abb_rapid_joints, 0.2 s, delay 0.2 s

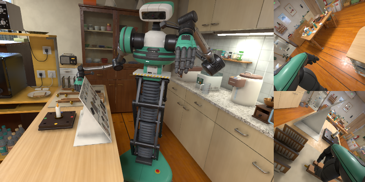R joints -39 19 64 85 88 -83 -93, 94 -568 908, 12 5 -99, 90 42 13, 4, tips 15 33 122, 16 61 124, 6 43 73, -9 40 65, -21 39 59. L joints 62 33 -35 103 41 -103 37, 534 168 1268, 0 0 -100, -100 0 0, 96, tips 15 12 123, 21 -106 124, 4 -106 125, -13 -107 122, -28 -104 102. Torso joints 435. Base. Camera 1182 142 1367, -93 -20 -32, -23 97 6
T_ROB_R: MoveAbsJ [-39.3,18.8,64.4,84.9,88.1,-83.2,-92.6], vmax, fine, tool0;
T_ROB_R: g_MoveTo 3.6;
T_ROB_R: Set_thumb [15.5,33.4,122.2];
T_ROB_R: Set_index [16.0,60.8,123.6];
T_ROB_R: Set_middle [6.2,43.2,73.1];
T_ROB_R: Set_ring [-9.5,40.3,64.8];
T_ROB_R: Set_little [-20.9,39.5,58.5];
T_ROB_L: MoveAbsJ [61.5,32.6,-35.1,102.8,41.0,-103.0,37.4], vmax, fine, tool0;
T_ROB_L: g_MoveTo 96.0;
T_ROB_L: Set_thumb [15.0,12.0,123.1];
T_ROB_L: Set_index [21.1,-105.6,124.2];
T_ROB_L: Set_middle [4.0,-106.2,125.3];
T_ROB_L: Set_ring [-12.6,-106.9,121.5];
T_ROB_L: Set_little [-28.2,-104.4,102.2];
Set_torso [435.0];
Set_base [0.0,0.0,0.0];

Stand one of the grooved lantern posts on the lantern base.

T_ROB_R: MoveAbsJ [-39.2,18.9,64.2,84.6,88.1,-83.1,-92.8], vmax, fine, tool0;
T_ROB_R: g_MoveTo 15.2;
T_ROB_R: Set_thumb [14.7,25.4,124.7];
T_ROB_R: Set_index [15.1,67.9,125.7];
T_ROB_R: Set_middle [6.2,43.2,74.5];
T_ROB_R: Set_ring [-9.7,40.3,66.6];
T_ROB_R: Set_little [-21.0,39.5,59.3];
Set_base [0.0,-0.1,0.0];
